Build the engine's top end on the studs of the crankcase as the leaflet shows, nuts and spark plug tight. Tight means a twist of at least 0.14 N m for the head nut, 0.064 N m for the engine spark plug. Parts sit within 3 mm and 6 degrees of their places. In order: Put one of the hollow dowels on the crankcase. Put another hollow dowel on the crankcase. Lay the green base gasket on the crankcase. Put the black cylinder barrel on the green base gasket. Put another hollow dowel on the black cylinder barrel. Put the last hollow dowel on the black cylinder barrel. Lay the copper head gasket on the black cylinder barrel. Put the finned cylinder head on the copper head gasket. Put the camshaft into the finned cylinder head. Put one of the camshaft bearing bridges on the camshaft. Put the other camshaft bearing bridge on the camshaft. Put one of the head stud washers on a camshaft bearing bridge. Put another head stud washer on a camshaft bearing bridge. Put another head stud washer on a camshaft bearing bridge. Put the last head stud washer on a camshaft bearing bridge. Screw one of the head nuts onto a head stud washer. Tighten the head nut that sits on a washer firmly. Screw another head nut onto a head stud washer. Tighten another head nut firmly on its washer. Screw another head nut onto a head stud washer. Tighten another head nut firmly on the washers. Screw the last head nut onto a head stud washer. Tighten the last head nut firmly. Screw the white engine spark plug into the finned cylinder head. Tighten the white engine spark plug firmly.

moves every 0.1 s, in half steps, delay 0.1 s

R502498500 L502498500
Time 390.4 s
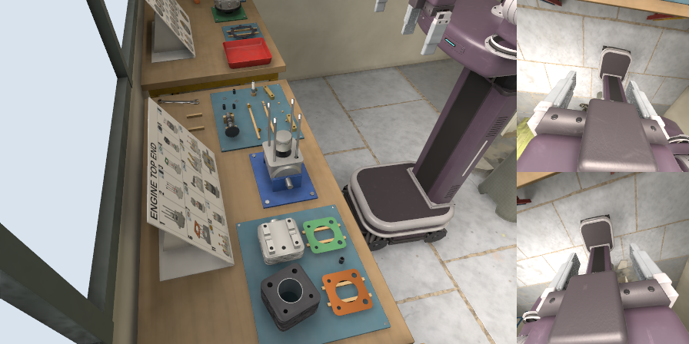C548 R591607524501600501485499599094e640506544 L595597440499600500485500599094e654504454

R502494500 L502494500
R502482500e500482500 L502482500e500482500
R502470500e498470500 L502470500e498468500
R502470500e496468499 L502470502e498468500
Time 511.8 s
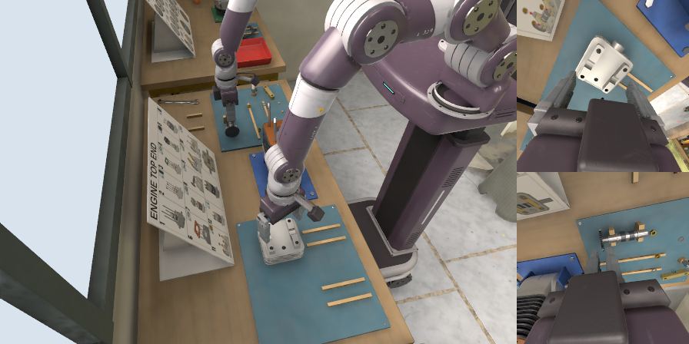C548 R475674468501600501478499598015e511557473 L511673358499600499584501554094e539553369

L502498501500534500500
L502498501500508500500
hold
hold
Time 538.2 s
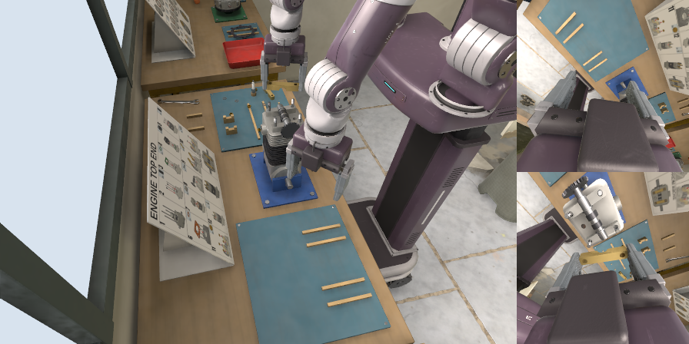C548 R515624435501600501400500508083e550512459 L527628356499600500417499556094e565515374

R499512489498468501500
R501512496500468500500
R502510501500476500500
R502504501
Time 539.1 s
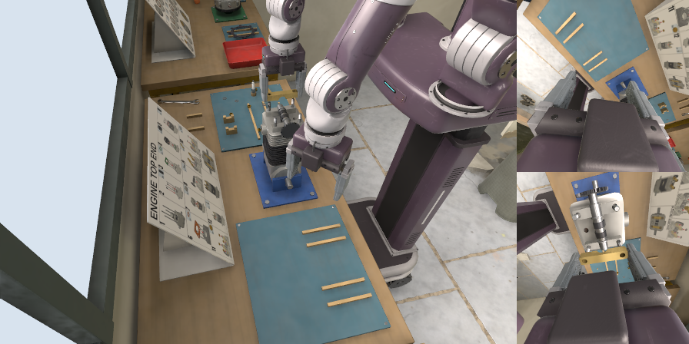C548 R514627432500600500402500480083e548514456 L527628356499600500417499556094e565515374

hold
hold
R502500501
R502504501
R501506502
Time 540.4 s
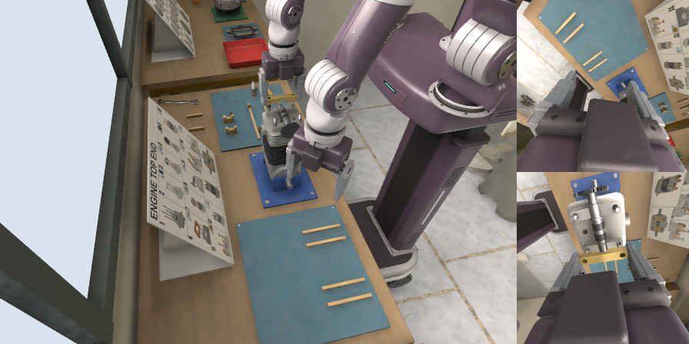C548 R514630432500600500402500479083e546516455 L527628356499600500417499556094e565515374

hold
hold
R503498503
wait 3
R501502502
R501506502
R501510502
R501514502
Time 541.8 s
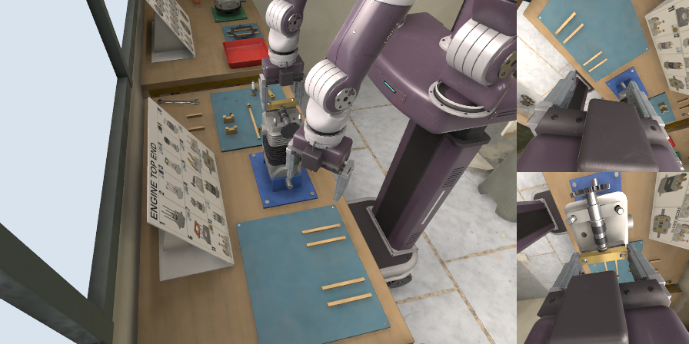C548 R514635432501600501402501479083e544519454 L527628356499600500417499556094e565515374

hold
hold
R501500502500500500511
hold
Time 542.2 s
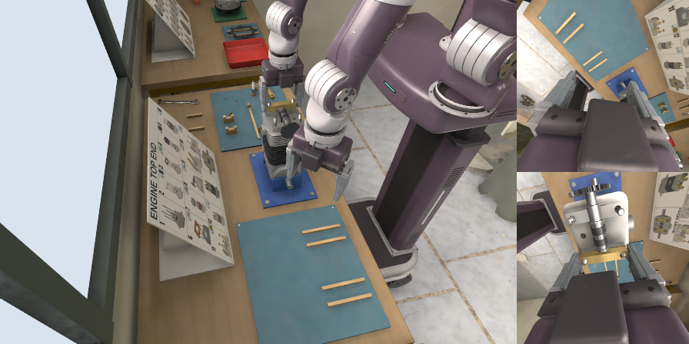C548 R514636432501600500402501479083e544519453 L527628356499600500417499556094e565515374

hold
R501498502
R501496502
R501488502
R501476502
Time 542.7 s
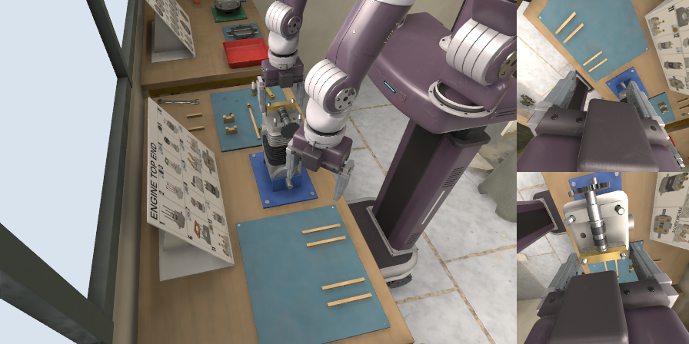C548 R514636432501600501402501479094e544519453 L527628356499600500417499556094e565515374

R503458505
R503446511500502500500
R501454525500512500500
R499474543500524500500
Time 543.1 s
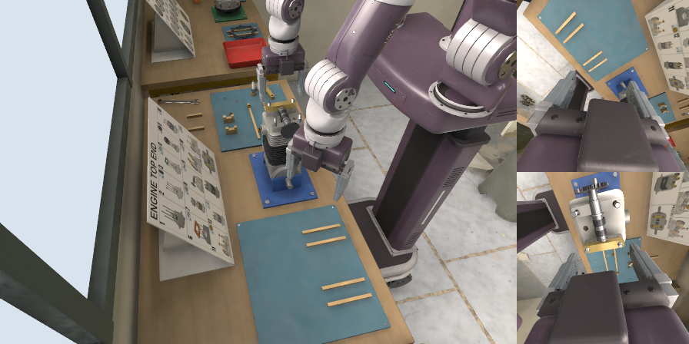C548 R514627433500600500402500480094e548514457 L527628356499600500417499556094e565515374

R497506563500532500500
R495534578502536501500
R497548586502536501500
R499552589500536500500
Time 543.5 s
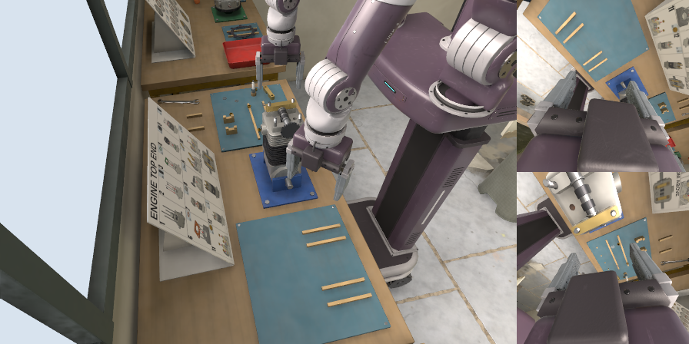C548 R513630447500600500400500505094e547513463 L527628356499600500417499556094e565515374

R497554588500538500500
R498556591502538501500
R498556591502538501500
R497554588502538501500
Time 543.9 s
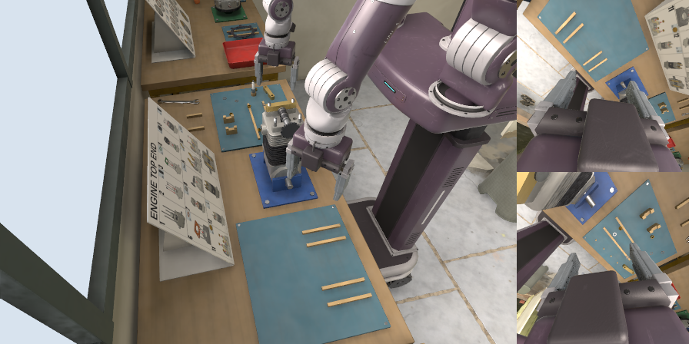C548 R512642466501600500405501532094e538518471 L527628356499600500417499556094e565515374

R496554590501534502500
R498556593501530502500
R498556591502530501500
R496556590502532501500
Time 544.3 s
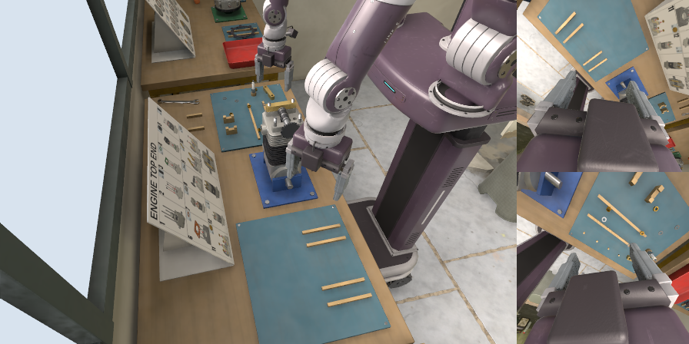C548 R511654485501600499416501555094e528527483 L527628356499600500417499556094e565515374

R498556593502532501500
R498556593502532501500
R496556590501532502500
R496556590501530502500
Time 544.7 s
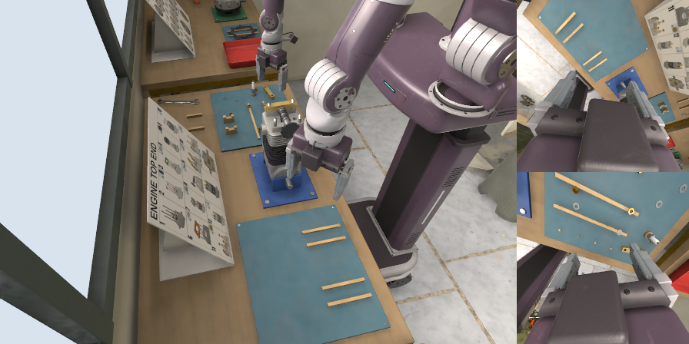C548 R510666504501600499432501573094e522539499 L527628356499600500417499556094e565515374

R496554590501528502500
R497554588502528501500
R496548582502524501500
R498540568501520502500
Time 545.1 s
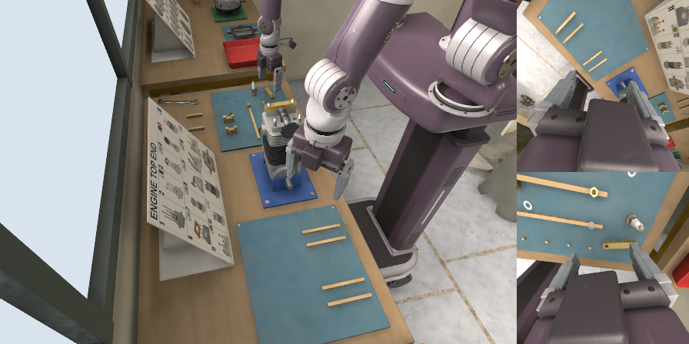C548 R509678523501600499449501586094e521551515 L527628356499600500417499556094e565515374

R499528548501518502500
R500516529502514501500
R501506513502508501500
hold
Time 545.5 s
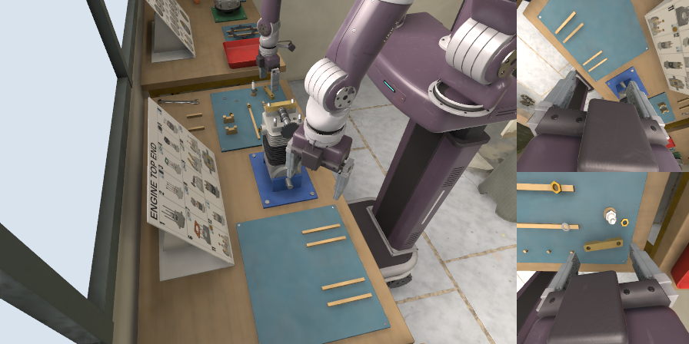C548 R509684532501600499459501591094e523559523 L527628356499600500417499556094e565515374

hold
hold
R502498501
hold
hold
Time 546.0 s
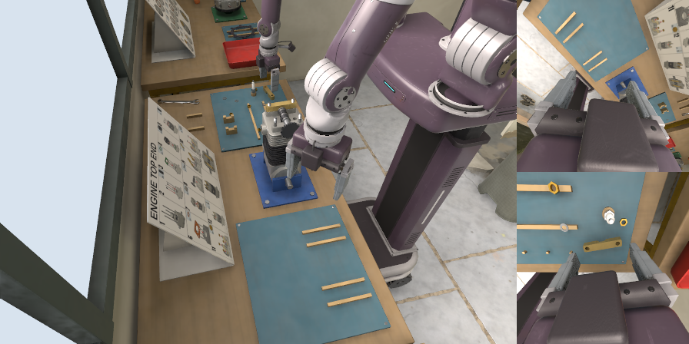C548 R509684532501600500460501592094e523559523 L527628356499600500417499556094e565515374

hold
hold
hold
R501498496
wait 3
R502504499
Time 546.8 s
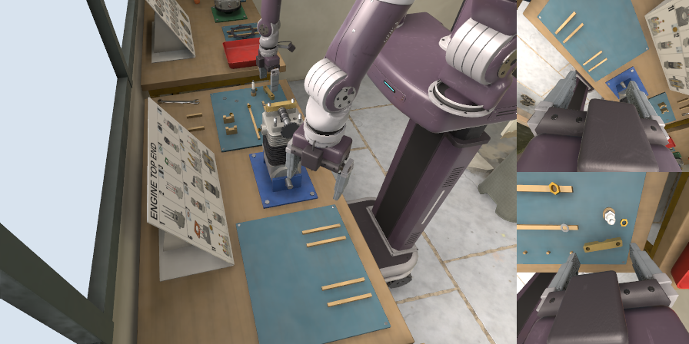C548 R509684532501600500460501592094e522559523 L527628356499600500417499556094e565515374

R502510499500502500500
R502518499
R502526499
R501532498
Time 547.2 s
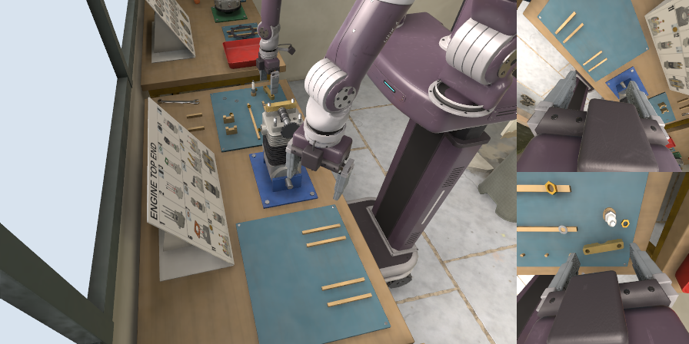C548 R509687532501600500461501592094e522561523 L527628356499600500417499556094e565515374

R502532499
R502526499
R502518499
R501510498
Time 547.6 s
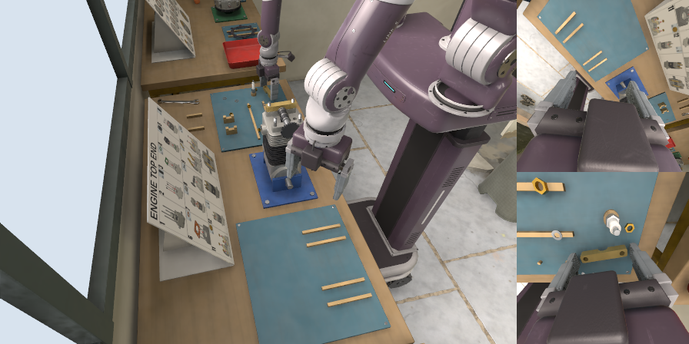C548 R509694532501600499461501592094e521568524 L527628356499600500417499556094e565515374

R502504499
R502502501
hold
hold
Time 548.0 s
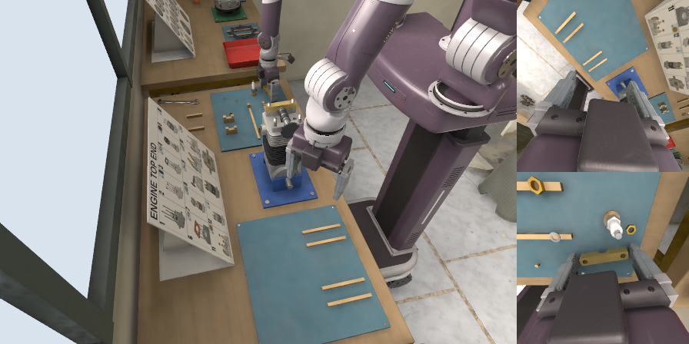C548 R509696532501600500461501592094e521570524 L527628356499600500417499556094e565515374

R502496499500500500494
hold
R502498499500500500494
hold
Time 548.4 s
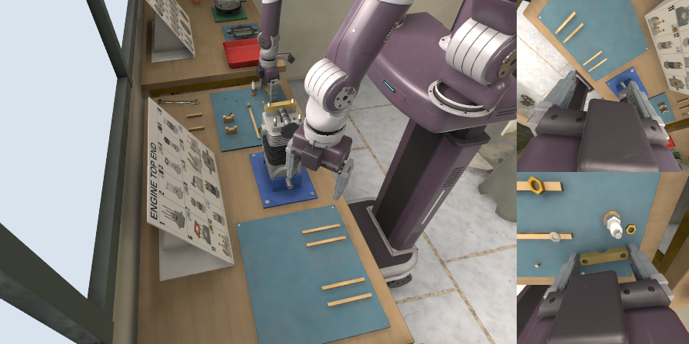C548 R509695532501600500461501592083e521570524 L527628356499600500417499556094e565515374

R500498500500500500494
hold
hold
hold
R502492499
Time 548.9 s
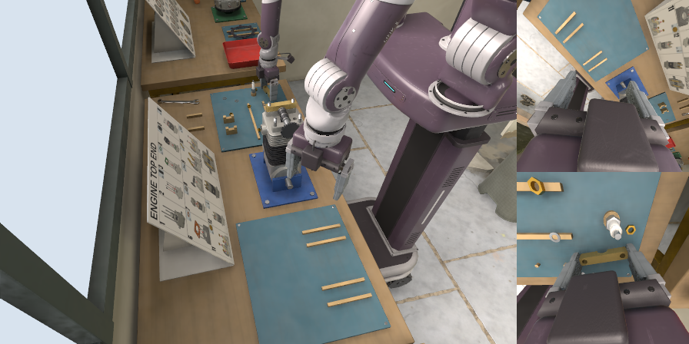C548 R509695532501600500461501592083e521570524 L527628356499600500417499556094e565515374

R504482495
R504468485
R504454470500498500500
R505440450500492500500
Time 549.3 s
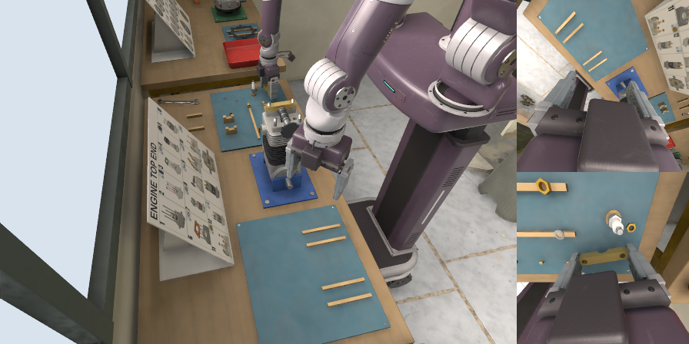C548 R509692530501600500461501592083e521566523 L527628356499600500417499556094e565515374

R506432433500484500500
R509430422498478499500
R508432417499474498500
R509432415499472498500
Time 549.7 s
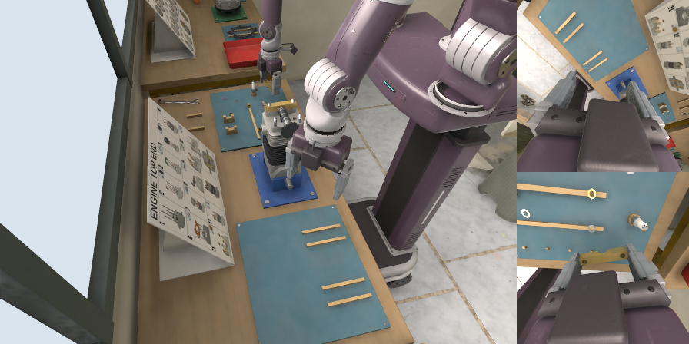C548 R510678517500600500451500587083e520552512 L527628356499600500417499556094e565515374

R509430415500472500500
R509430415500472500500
R508432417499472498500
R509432415499472498500
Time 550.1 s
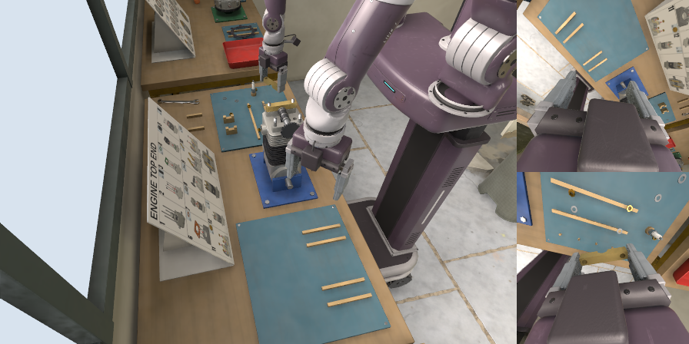C548 R511664499500600500435500576083e523537497 L527628356499600500417499556094e565515374

R509430415498472499500
R507430415498472499500
R509430415498472499500
R509430415498474499500
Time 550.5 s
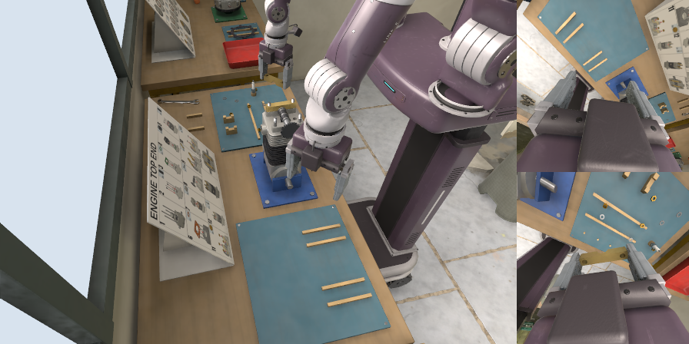C548 R513649482500600501420500560083e531524482 L527628356499600500417499556094e565515374

R509432415499474498500
R506432417499472498500
R506432417498472499500
R509432415498472499500
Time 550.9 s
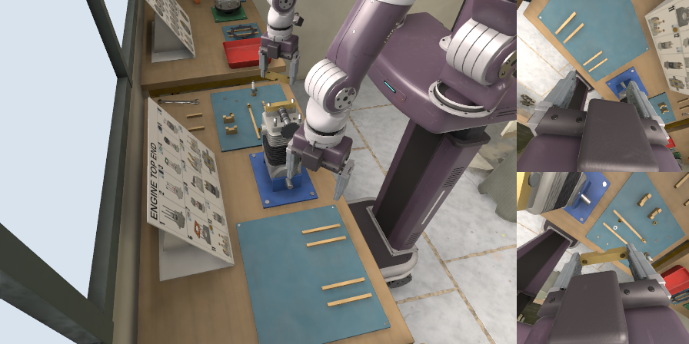C548 R514634464500600501410500543083e543514472 L527628356499600500417499556094e565515374

R509434415499472498500
R507442413499472498500
R507454407498472499500
R508470401498472499500
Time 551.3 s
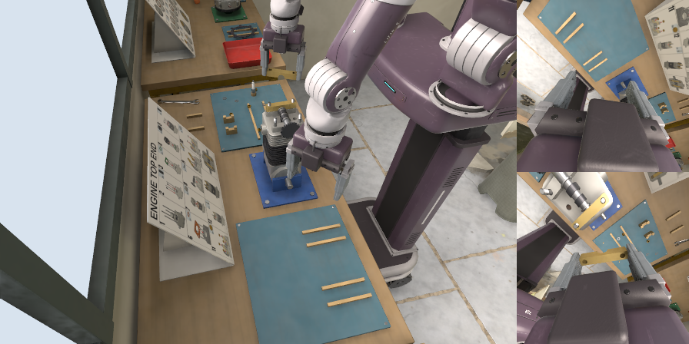C548 R515621446500600502403500524083e553509466 L527628356499600500417499556094e565515374

R509486399498472499500
R507504405498472499500
R508520417498474499500
R506534441498474499500
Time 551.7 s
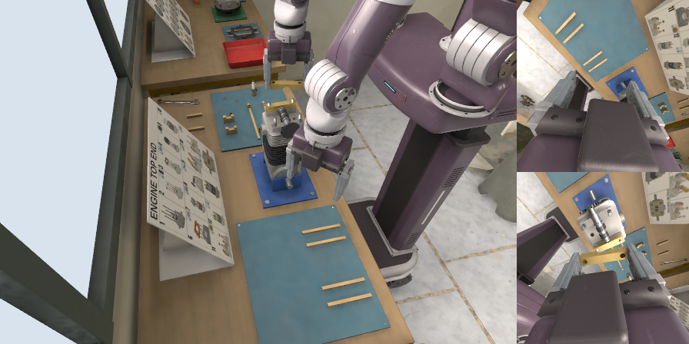C548 R517618425500600502400500503083e554511456 L527628356499600500417499556094e565515374

R504542464498472499500
R502538484498476499500
R503528497498480501500
R501516502498488501500
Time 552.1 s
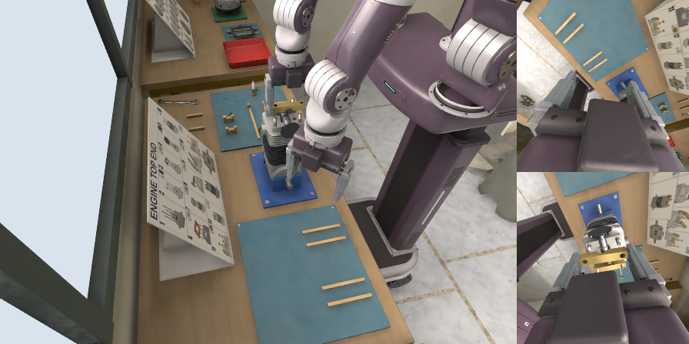C548 R517626415501600502401501484083e550517448 L527628356499600500417499556094e565515374

R501504502
hold
hold
hold
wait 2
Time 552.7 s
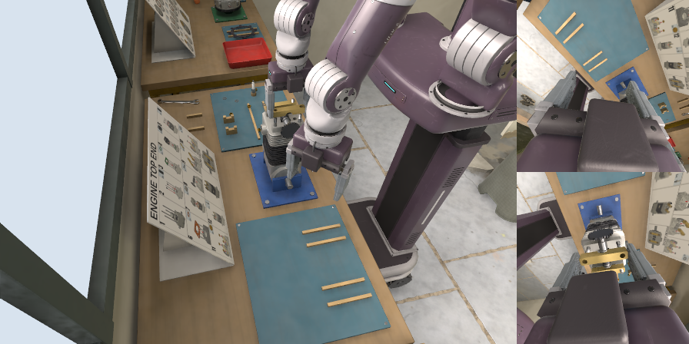C548 R517628415500600501402500479083e550518448 L527628356499600500417499556094e565515374

R503498505
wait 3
R501500502
R501502502
R501506502
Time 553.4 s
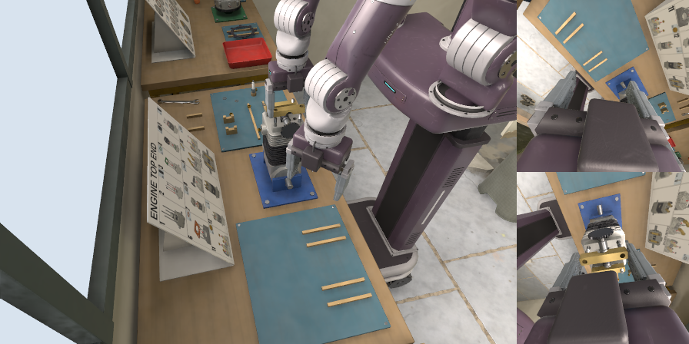C548 R517628416500600501402500479083e550518448 L527628356499600500417499556094e565515374

R501508502
R501508502
R501506502
hold
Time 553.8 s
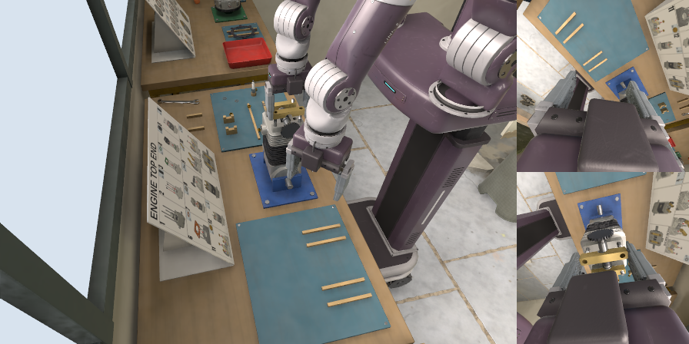C548 R517630416500600501402500479083e549519447 L527628356499600500417499556094e565515374

R501502502
hold
hold
hold
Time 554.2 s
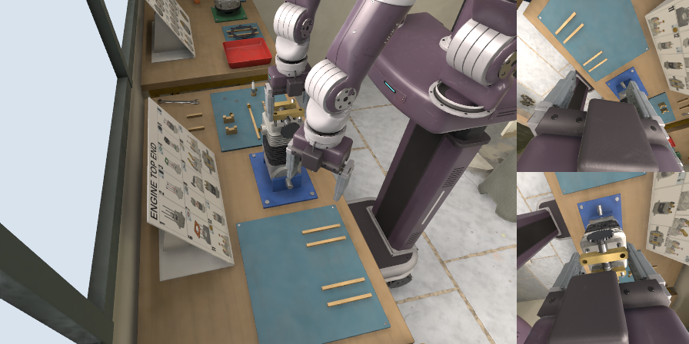C548 R517631416500600501402500479083e549520447 L527628356499600500417499556094e565515374

R501500502
R501504502
R501510502
R501516502
R501518502
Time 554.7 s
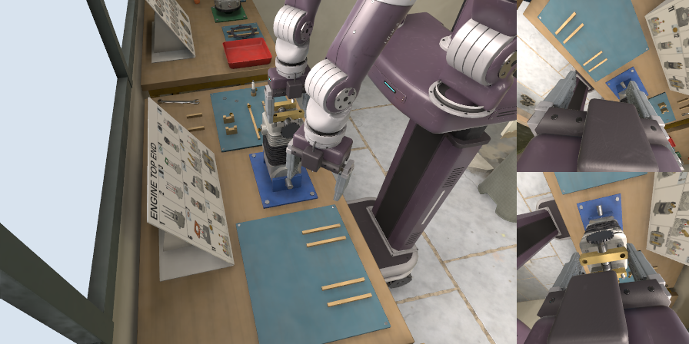C548 R517632416500600501402500479083e548521446 L527628356499600500417499556094e565515374

R501516502500498500500
R501512502
R503508505500500500500
hold
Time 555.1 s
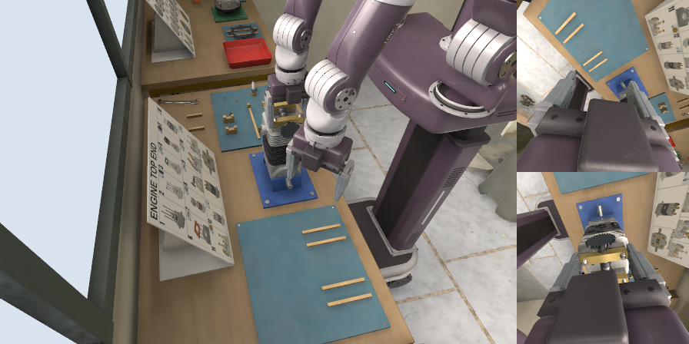C548 R517636415500600501402501478083e547523445 L527628356499600500417499556094e565515374

hold
R501500504500500500511
hold
hold
hold
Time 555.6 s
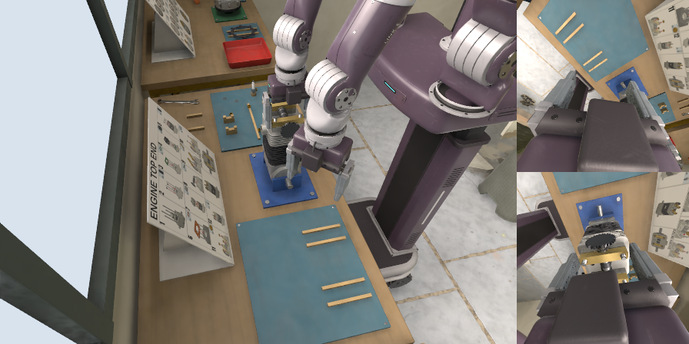C548 R517636416501600501402501479094e547523445 L527628356499600500417499556094e565515374

R502492501
R502480501
R502466507
R500452516
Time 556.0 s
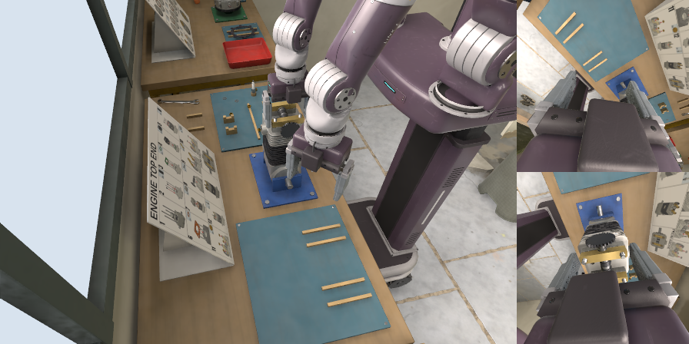C548 R517635416501600501402501479094e547522445 L527628356499600500417499556094e565515374

R494450536500506500500
R490458559500518500500
R486474581502528499494
R482494595502534499500
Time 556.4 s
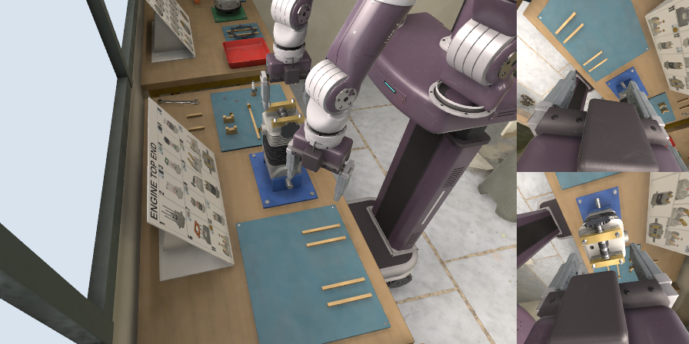C548 R516625423500600500401500485094e550515453 L527628356499600500417499556094e565515374

R483514599500538500494
R484530595500538500500
R485548587502538501494
R484566581502540501500e445530518 Le502500501
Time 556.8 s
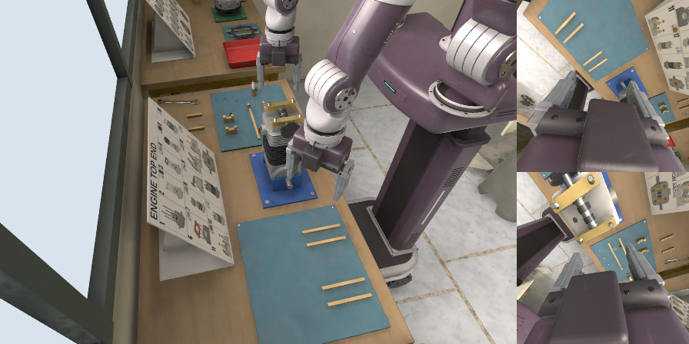C548 R512627443501600500401501511082e547513463 L527628356499600500417499556094e565515374

R488578575502538501494
R489580572502538501500
R490574566501536502494
R493560556501530502500
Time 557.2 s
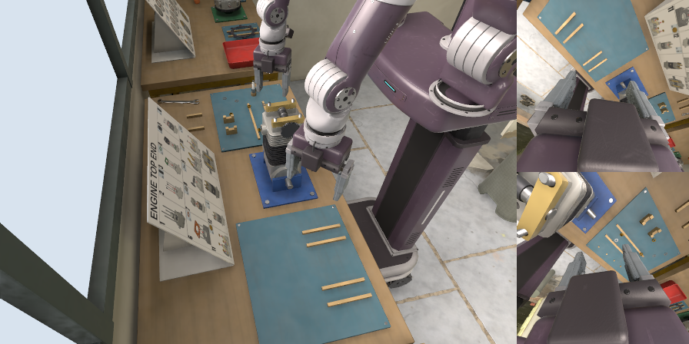C548 R509643458502600500408502539070e535522467 L527628356499600500417499556094e565515374

R496540538501538502494
R497518518501560502500
R500504506502576501494
R502498501502580501500
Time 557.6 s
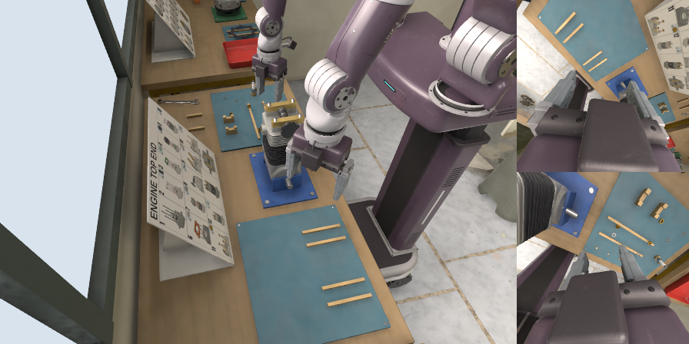C548 R507652467501600500426501567058e528529471 L527628356499600500417499556094e565515374

R502510509500566500494
R497530526500542500500
R494546538500524500494 L501498502
R493550542499518502500
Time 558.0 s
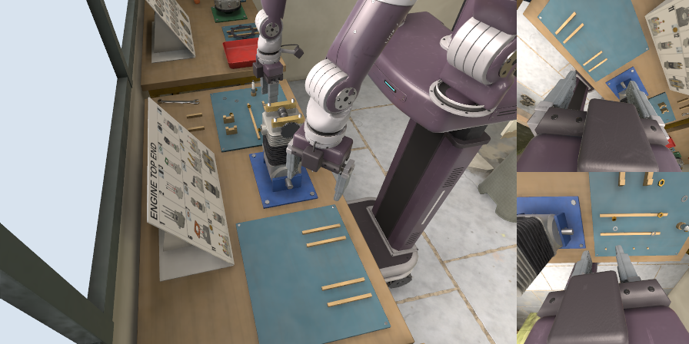C548 R507655469501600501465500594046e526531472 L527628356499600500417499556094e565515374

R493560540499514502494
R497578534500512500500
R498586524502508501494
R498582514501504502500
